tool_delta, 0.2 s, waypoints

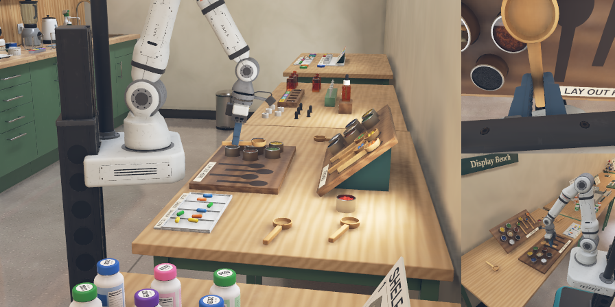R 13 455 1841, -16 99 2, -6 1 -100, 12. Base. Camera 541, 0 26 97, 100 1 0

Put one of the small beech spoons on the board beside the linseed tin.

R499533524501499513496 B500500500
